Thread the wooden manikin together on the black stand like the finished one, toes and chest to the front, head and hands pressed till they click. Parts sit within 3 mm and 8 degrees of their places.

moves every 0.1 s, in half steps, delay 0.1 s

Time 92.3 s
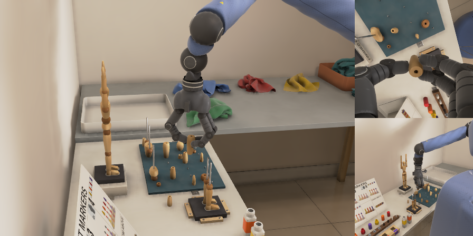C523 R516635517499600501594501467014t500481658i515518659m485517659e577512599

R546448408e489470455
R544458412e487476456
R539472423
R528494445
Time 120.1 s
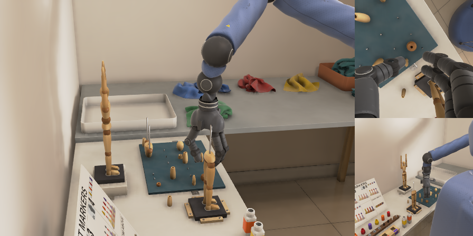C523 R527662535500600500581500441032t500472677i515526678m485526678e581530617

R502542518501512502500
R502520506
hold
hold
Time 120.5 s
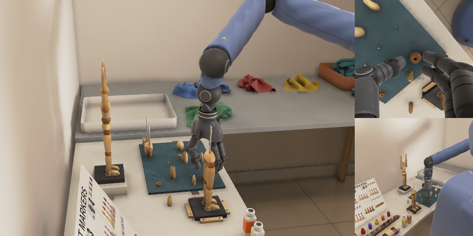C523 R527668538500600500577500437032t500472677i515526678m485526678e581537620

hold
R502508496
R502520496499500498500
R502526496
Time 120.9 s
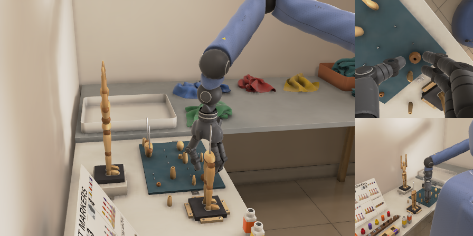C523 R527670538500600500577500437032t500472677i515526678m485526678e581538620

R502524496
R503520498
R502512499
R502504499
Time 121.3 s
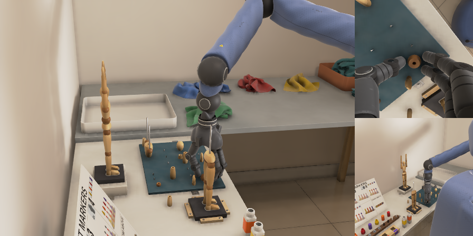C523 R527675538500600500577500437031t500472676i515526678m485526678e580541620

Rt500504500i500496500m500496500
hold
Rm500496500
Rt500505500i500496500m500496500
Ri500496500m500496500
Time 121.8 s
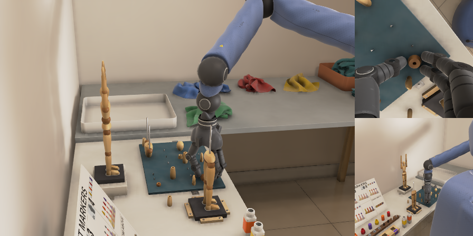C523 R527675538500600500577500437026t500474677i515523678m485523678e579541619

Rt500505500i500496500m500496500
Rt500505500i500496500m500496500
Rt500505500i500496500m500496500
R503504498t500501499i500501500m500496500
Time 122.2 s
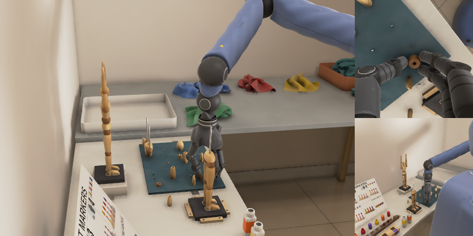C523 R527675538500600500577500437020t500477677i515519678m485518678e579541619

Rt500502499i500499500m500499500
Rt500505498i500497499m500498499
Rt500509498i500495499m500497499
Rt500510497i500494498m500496498
